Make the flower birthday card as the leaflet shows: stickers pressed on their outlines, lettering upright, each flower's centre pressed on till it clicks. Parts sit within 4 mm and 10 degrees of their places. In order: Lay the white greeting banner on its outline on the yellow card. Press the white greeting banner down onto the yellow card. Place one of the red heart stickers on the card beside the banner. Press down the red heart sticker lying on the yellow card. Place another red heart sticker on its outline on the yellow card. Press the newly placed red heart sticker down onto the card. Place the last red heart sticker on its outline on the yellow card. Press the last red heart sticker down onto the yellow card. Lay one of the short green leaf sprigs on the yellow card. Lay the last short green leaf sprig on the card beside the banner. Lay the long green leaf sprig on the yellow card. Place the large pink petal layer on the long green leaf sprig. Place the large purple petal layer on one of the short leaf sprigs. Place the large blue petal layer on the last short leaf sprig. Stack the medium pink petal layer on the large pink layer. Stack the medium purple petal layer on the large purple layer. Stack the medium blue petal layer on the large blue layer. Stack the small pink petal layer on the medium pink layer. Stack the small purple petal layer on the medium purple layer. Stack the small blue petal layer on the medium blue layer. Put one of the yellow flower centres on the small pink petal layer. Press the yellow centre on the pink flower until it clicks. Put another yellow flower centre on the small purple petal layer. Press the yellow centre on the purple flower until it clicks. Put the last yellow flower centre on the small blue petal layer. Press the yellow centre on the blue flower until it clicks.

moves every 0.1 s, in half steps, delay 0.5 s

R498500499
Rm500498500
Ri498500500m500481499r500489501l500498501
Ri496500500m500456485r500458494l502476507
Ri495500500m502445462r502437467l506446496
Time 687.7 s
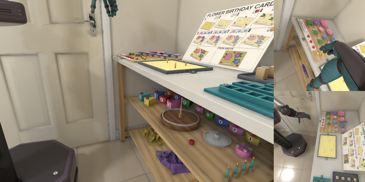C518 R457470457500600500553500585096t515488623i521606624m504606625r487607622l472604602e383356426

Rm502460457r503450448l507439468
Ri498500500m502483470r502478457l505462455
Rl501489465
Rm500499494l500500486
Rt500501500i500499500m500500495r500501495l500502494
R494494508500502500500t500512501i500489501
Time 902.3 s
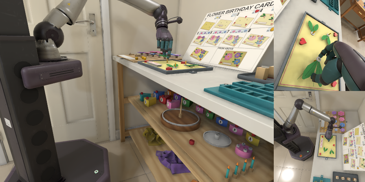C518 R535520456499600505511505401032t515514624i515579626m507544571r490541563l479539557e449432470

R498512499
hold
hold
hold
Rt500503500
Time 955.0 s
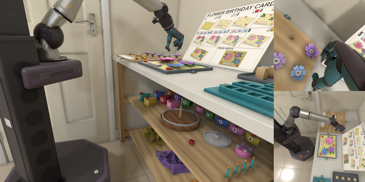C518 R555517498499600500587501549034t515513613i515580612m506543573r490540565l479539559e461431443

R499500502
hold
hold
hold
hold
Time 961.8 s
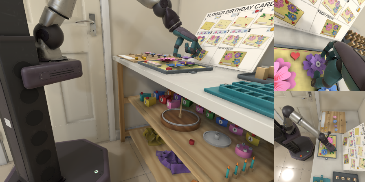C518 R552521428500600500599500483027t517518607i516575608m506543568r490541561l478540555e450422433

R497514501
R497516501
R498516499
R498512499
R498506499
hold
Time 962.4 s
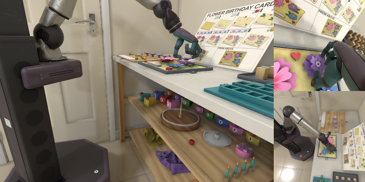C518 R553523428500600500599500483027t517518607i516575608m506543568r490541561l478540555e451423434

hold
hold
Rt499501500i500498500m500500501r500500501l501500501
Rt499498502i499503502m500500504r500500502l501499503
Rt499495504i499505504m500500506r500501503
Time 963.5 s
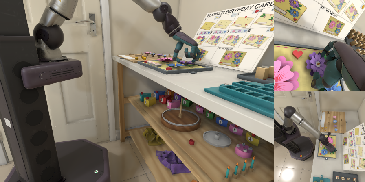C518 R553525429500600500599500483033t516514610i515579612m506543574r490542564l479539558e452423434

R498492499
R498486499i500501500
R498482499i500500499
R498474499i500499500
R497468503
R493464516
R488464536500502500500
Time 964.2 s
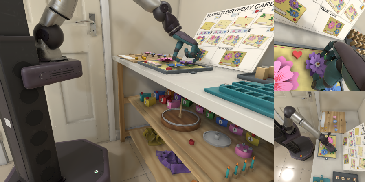C518 R553525428500600500599500483036t515512611i515582612m506543574r490540566l479539560e451423434

R482474560
R475486583500506500500
R468494602500506500500
R465498614500508500500
R465500620500508500500e473500567
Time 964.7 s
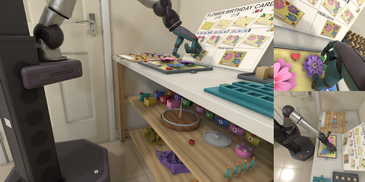C518 R552519430500600500599500483035t515512611i515581612m506543574r490540566l479539560e448421435

R464500622500508500500
R464498622500508500500
R464498622500508500500
R463498624500510500500
R464498622500510500500
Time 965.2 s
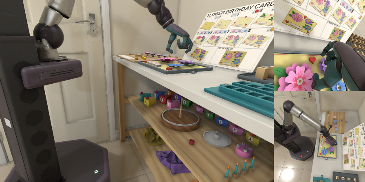C518 R547517450500600500598500479035t515512611i515581612m506543574r490540566l479539560e442420449

R464498622500508500500
R464498622500508500500
R464500622500508500500
R463500624502508501500
R463500624502508501500
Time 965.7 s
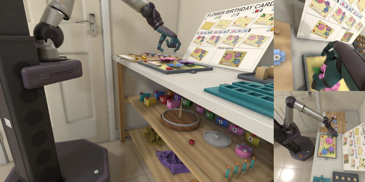C518 R539517476500600500596500472035t515512611i515581612m506543574r490540566l479539560e437421463

R462500621500508500500
R465502614500508500500
R468504602500506500500
R475514583500506500500
R482522562
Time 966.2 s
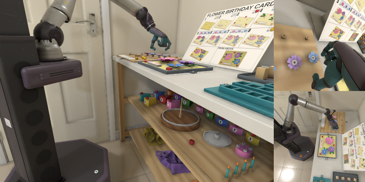C518 R532517503500600500594500466035t515512611i515581612m506543574r490540566l479539560e433426475

R488520536
hold
R498502504502500501500
hold
hold
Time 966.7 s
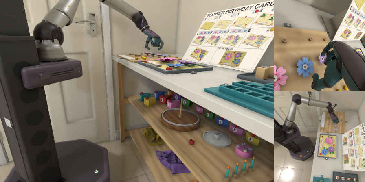C518 R526518526500600500592499461035t515512611i515581612m506543574r490540566l479539560e432434486

hold
hold
hold
R502498496
hold
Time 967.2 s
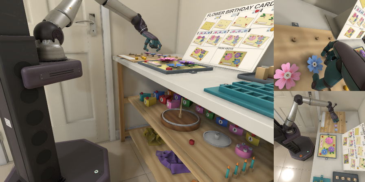C518 R525520529500600500592500461035t515512611i515581612m506543574r490540566l479539560e432435487

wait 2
R502506496
R502514495
R501522494
R500524496
R499522497
R500518500
hold
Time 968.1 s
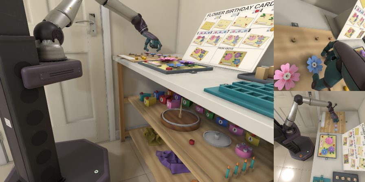C518 R525521529500600500592500461035t515512611i515581612m506543574r490540566l479539560e433436487

hold
R499500497
hold
hold
hold
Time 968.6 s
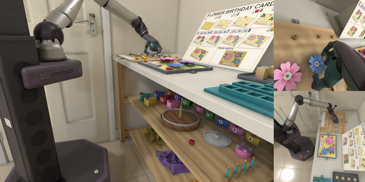C518 R525525528500600500592500461035t515512611i515581612m506543574r490540566l479539560e433437489

Rt501505495i501496495
hold
Ri501496497
Rt500499500i501496499
Ri501495500
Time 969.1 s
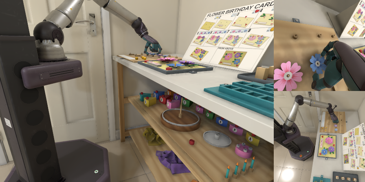C518 R525526528500600500592500461035t515512611i515581612m506543574r490540566l479539560e433437489

Rt500498501i501495499
Ri500495500
Ri500495500
Ri500494499
Ri501494499
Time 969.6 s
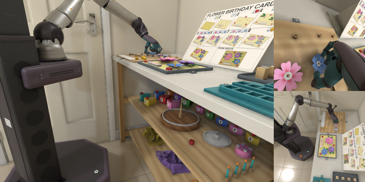C518 R525526528500600500592500461029t516516607i516576608m506543574r490540566l479539560e433437489

Ri501494499
Ri501494499
Ri501493499
hold
hold
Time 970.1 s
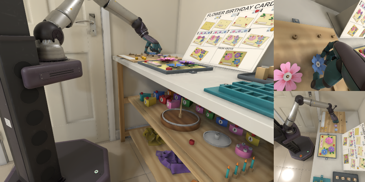C518 R526526528500600500592500461030t516514608i516574609m506543574r490540566l479539560e433437489

Ri501493498
hold
Ri501495498
Rt499503500m500500499r500500499l500500499
Rm500500497r500500497l501500498
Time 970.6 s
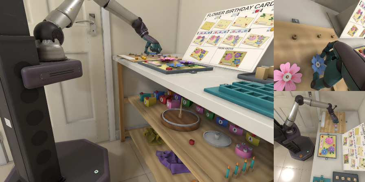C518 R526526528500600500592500461029t517514608i517573609m506543574r490540566l479539560e433437489

Rl501500497
Rm500500497r500500497
Rm500500497r500501498l500501498
hold
hold
R498496499
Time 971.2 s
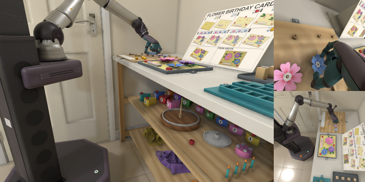C518 R526526528500600500592500461028t516515608i517574609m506543572r490540563l479539558e433437489

R498490499
R498478499
R497466497500498500500
R499456482
R504454462500498500500
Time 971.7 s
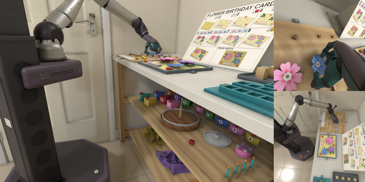C518 R526526528500600500592500461028t516515608i517574609m506543569r490541562l479540556e433437489

R507466433500496500500
R510480413
R511492391500494500500e497456442
R512496379500494500500
R513498372500492500500
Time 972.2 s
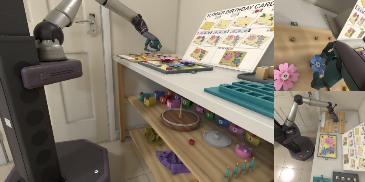C518 R525519526500600500592500462028t516515608i517574609m506543569r490541562l479540556e432434486

R512498370500492500500
R514500369500494500500
R512498368500494500500
R513500370500494500500
R512498370500492500500
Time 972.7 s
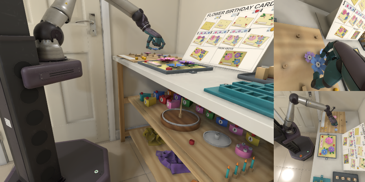C518 R528517504500600500594500466028t516515608i517574609m506543569r490541562l479540556e431424473

R512500370500492500500
R512498368500492500500
R513498370500494500500
R513498370500494500500
R513498370499494497500
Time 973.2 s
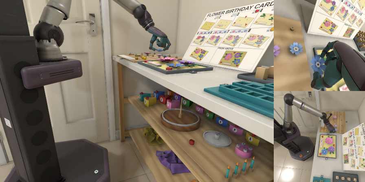C518 R531517476500600500596500471028t516515608i517574609m506543569r490541562l479540556e431418460

R512498370499492497500
R512498370500492500500
R512500370500494500500
R513504377500494500500
R510510388501494498500
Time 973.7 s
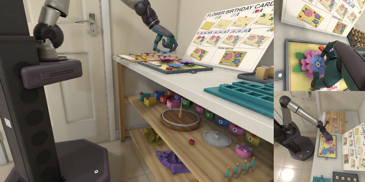C518 R534517448500600500597500476028t516515608i517574609m506543569r490541562l479540556e433415447

R509520410501494498500
R506526433
R502520460
hold
hold
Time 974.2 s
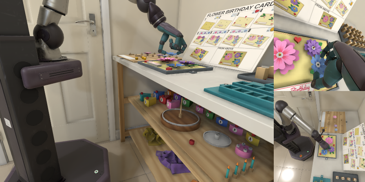C518 R536517421500600500598500481028t516515608i517574609m506543569r490541562l479540556e436415431

hold
hold
hold
hold
R497500501
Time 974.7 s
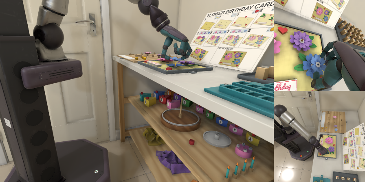C518 R537521412500600500598500483028t516515608i517574609m506543569r490541562l479540556e439417425

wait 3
R501502503493500501500
R503504503488502503500
R504508506488502503500
R503510503
R500514500
R498516499
R498516499
R498512499
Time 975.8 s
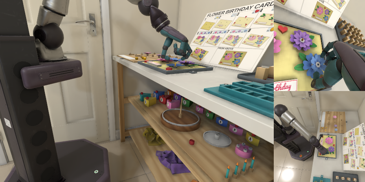C518 R537522413499600496598500482028t516515608i517574609m506543569r490541562l479540556e441417429

hold
R498502499
hold
hold
Ri500496498
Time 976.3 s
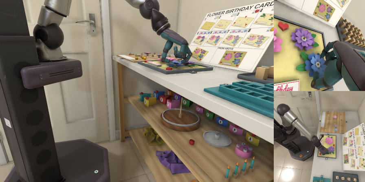C518 R538525413498600494598500482028t516515608i517574609m506543569r490541562l479540556e443418430

Rt499500501i499500500m500500502r500500501l500500501
Rt499498502i499506502m500500505r500499503l500500502
Rt499497502i499507503m500500505r500498503
Ri499507503r500499503l500500502
hold
Rt500498501i500504501
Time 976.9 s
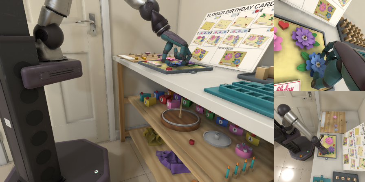C518 R538526413498600494598500482028t516515609i516574609m506543569r491541562l479540556e443418430

R498500499i500504500l500499501
R498498499
R498496499i499503500
R497490501
R499484502i499500500
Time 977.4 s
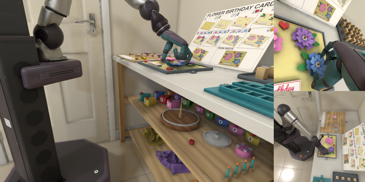C518 R538525413499600494598500482034t515513610i515580612m506543574r491540566l478540559e443418430

R500476500t500501500i500498500
R498472499
R496468509
R494464528
R492468553501498498500
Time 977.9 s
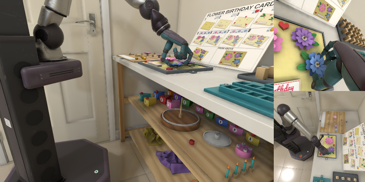C518 R537524413498600494598500482037t515512611i515584612m506543574r491540566l478539559e442418430

R487480579
R482492601503498499500
R480498620502498501500e478496549
R478500630502498501500
R476498634
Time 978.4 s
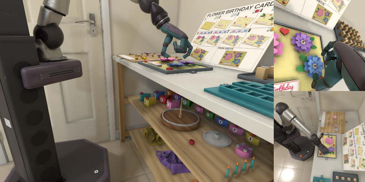C518 R537518417499600494598500482035t515513611i515582612m506543574r491540566l478539559e438416432

R475498636503498499500
R475498636503496499500
R477500636
R478498635
R477500636502498501500
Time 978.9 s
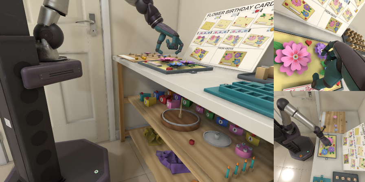C518 R533517442499600495599500483035t515513611i515582612m506543574r491540566l478539559e433415443

R476498634502498501500
R478498635503496499500
R476498634
R475500636
R475500636502498501500
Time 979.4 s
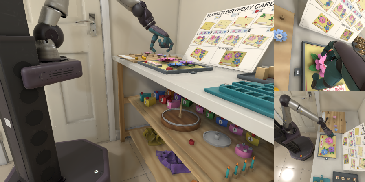C518 R529517471499600496599500485035t515513611i515582612m506543574r491540566l478539559e430416456

R478500635502496501500
R478498635
R476498634503496499500e507532553
R475498636
R478500630504498500500
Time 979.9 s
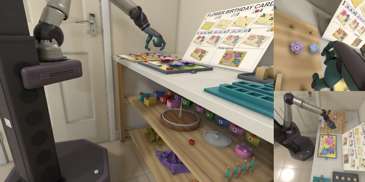C518 R524517501500600497599500487035t515513611i515582612m506543574r491540566l478539559e428420468

R479502622
R484508602
R486518581502498501500
R490520552
R494514528
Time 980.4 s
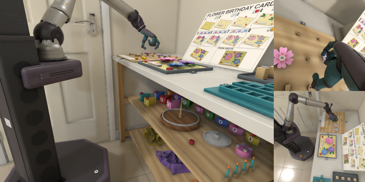C518 R520516530500600499599500489035t515513611i515582612m506543574r491540566l478539559e429428480

hold
hold
hold
hold
hold
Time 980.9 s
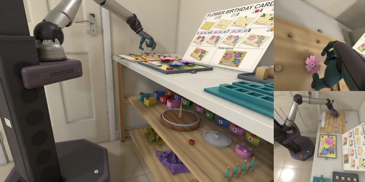C518 R517520547499600500599501490035t515513611i515582612m506543574r491540566l478539559e431435488

R502498496
R502498495
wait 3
R501506498t500501499i500499500
R501512498t500502500i501496500m500500499r499501499l501500499
R499520497t500501498i501498498m500500501r499501500l501500500
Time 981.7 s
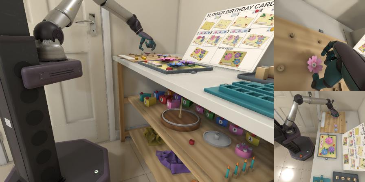C518 R517520547499600500599501490035t515513611i515582612m506543574r491540566l478539559e431435488

R499522497501500498500t500502500i500498499m500500499l500500499
R499522497i500499500m500500497r500500498l500501498
R501518498t500500501i500499500m500501500r500500501l500500501
R501512498t500501500i500499499m500500499r500500499l500500499
Ri500499499m500500498r500500498l500500498
Rm500500497
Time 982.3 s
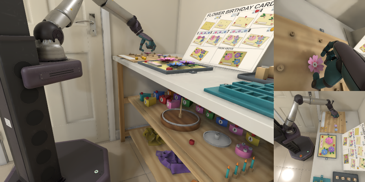C518 R517523547500600500599500490032t515514610i516579611m506543574r490540565l479539559e431436489

Rm500500497r500500497l501501498
Rr500501498
hold
Rm500500499l500500499
hold
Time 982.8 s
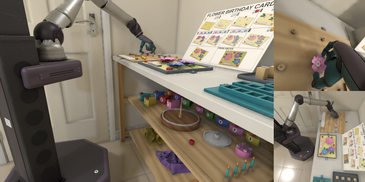C518 R518525547500600500599500490030t515516610i516578610m506544570r490540563l478539556e431437490

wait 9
Rt500498500i500502501m500500503r500500502l500500502
Rt500497501i500503502m500500505r500499503l500500503
Rt500496501i500504502m500500505r500498503
Rr500499503
Rr500500502l500500501
Rm500500501
hold
Rl501499501
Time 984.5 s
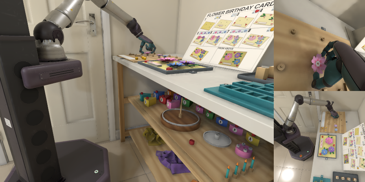C518 R518525547500600500599500490033t515514611i515580612m506544572r490540563l478540557e431437490

R498496499
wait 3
Rt501506495i501495495
R501498498
Ri501496496
Rt500504499i500496499
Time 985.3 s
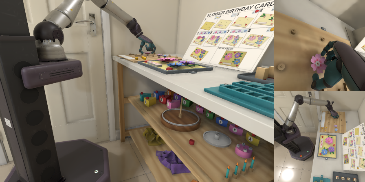C518 R517525547500600500599500490036t515511611i515582612m506544574r490540566l479539559e431437490

Rt501505500i500495500
Rt500501500
Ri501495500
Rt500500499i501494499
hold
Ri501494499
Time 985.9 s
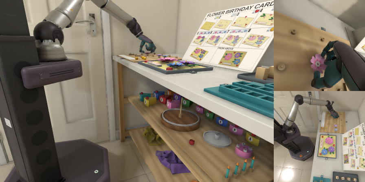C518 R517525547500600500599500490027t516518607i516576608m506544574r490540566l479539559e431437490

hold
hold
Ri500494499
hold
Ri501493499
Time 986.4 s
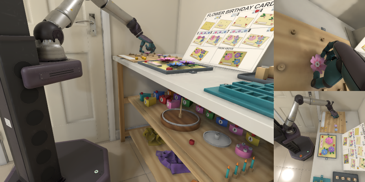C518 R518525547500600500599500490027t517517607i517574609m506544574r490540566l479539559e431437490

hold
hold
Rt499501499i501493498
Ri500497498
Rt499503499i500495497m500500499r500501499l500500499
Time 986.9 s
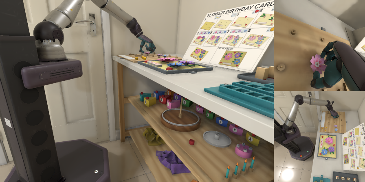C518 R518525547500600500599500490027t517516607i516574609m506544574r490540566l479539559e431437490

Rm500500497r500500498l500500498
Rr500500497l500500497
Ri501494498m500500497r500500497
Rm500500497l500501498
hold
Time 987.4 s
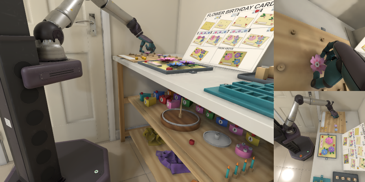C518 R518525547500600500599500490027t517517607i516574609m506544574r490540566l479539559e431437490

Rm500500498r500501498
hold
R499496497
R499492497
R499482497
